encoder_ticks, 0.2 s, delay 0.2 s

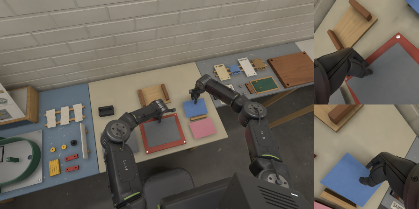R joints 69 32 -90 55 80 -68 27, 573 -247 861, -57 2 -82, 82 -3 -57, 13, tips 13 21 104, 13 58 105, 5 37 62, -8 34 55, -18 33 50. L joints 83 10 -119 74 83 -59 72, 501 12 861, -51 1 -86, -86 -4 51, 0, tips 13 -31 105, 14 -46 106, 6 -37 56, -8 -34 50, -18 -34 45. Torso joints 803. Base. Camera 205 153 1830, 38 -15 -91, -26 -96 5
2835,2410,1021,2676,2961,1269,2356,13,13,21,104,13,58,105,5,37,62,-8,34,55,-18,33,50,2995,2159,696,2893,2996,1382,2863,0,13,-31,105,14,-46,106,6,-37,56,-8,-34,50,-18,-34,45,803,0,0,2048

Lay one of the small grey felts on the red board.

2838,2404,1023,2664,2964,1266,2348,5,13,26,104,14,50,105,6,37,63,-8,33,55,-18,32,50,2988,2204,679,3070,2623,1375,3173,20,13,-18,105,13,-62,106,5,-37,62,-8,-33,55,-17,-32,48,803,0,0,2048
